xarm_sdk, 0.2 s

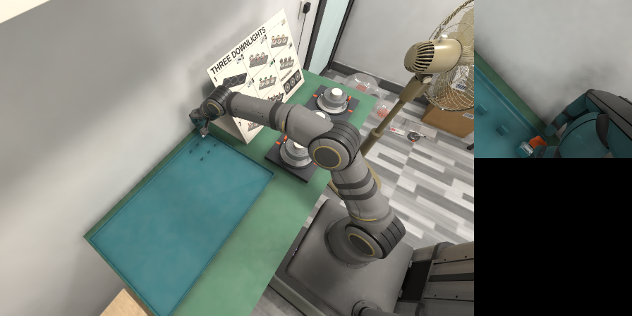R 662 -13 66, 0 0 -100, 100 0 0, 7, tips 12 25 104, 13 54 105, 5 36 62. Base. Camera 238 287 688, 34 -38 -86, -80 -60 -5
arm.set_servo_cartesian([661.7, -13.0, 66.0, 179.8, 0.0, 90.0])
arm.set_gripper_position(75)
arm.move_thumb(12.5, 25.3, 104.2)
arm.move_index(12.9, 53.8, 105.4)
arm.move_middle(5.1, 36.2, 61.9)
base.move(0.0, 0.0, 0.0)

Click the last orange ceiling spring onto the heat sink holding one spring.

arm.set_servo_cartesian([661.7, -12.5, 58.6, 180.2, -0.2, 89.5])
arm.set_gripper_position(76)
arm.move_thumb(12.4, 25.1, 104.2)
arm.move_index(13.3, 52.8, 105.5)
arm.move_middle(4.9, 36.5, 61.5)
base.move(0.0, -0.2, 0.0)
